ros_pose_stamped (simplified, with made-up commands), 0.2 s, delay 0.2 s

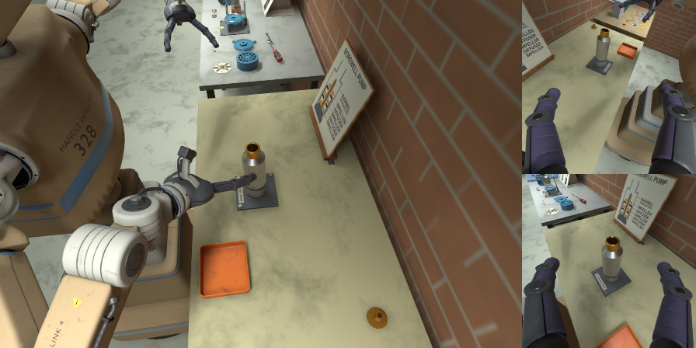R 376 -137 950, 49 75 -44, 83 -56 -2, 126, tips 0 -74 146, 0 74 147. L 321 321 977, 24 -86 -45, -91 -36 22, 126, tips 0 75 146, 0 -74 147. Base. Camera 422 -553 1443, 6 61 -79, 99 -14 -3
right_pose: {position: {x: 0.3763, y: -0.1367, z: 0.9499}, orientation: {x: -0.751, y: -0.394, z: -0.462, w: 0.259}}
right_gripper: {position: 0.1261}
right_thumb: {thumb_x: 0.0000, thumb_y: -0.0744, thumb_z: 0.1461}
right_index: {index_x: 0.0000, index_y: 0.0736, index_z: 0.1467}
left_pose: {position: {x: 0.3209, y: 0.3212, z: 0.9766}, orientation: {x: 0.734, y: -0.429, z: 0.377, w: 0.368}}
left_gripper: {position: 0.1261}
left_thumb: {thumb_x: 0.0000, thumb_y: 0.0746, thumb_z: 0.1460}
left_index: {index_x: 0.0000, index_y: -0.0741, index_z: 0.1465}
base: {forward: 0.0000, left: 0.0000, turn_left: 0.000}

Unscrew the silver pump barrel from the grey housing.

right_pose: {position: {x: 0.3771, y: -0.1368, z: 0.9496}, orientation: {x: -0.751, y: -0.394, z: -0.463, w: 0.259}}
left_pose: {position: {x: 0.3217, y: 0.3211, z: 0.9763}, orientation: {x: 0.734, y: -0.429, z: 0.376, w: 0.368}}
base: {forward: -0.0101, left: -0.0209, turn_left: 0.161}
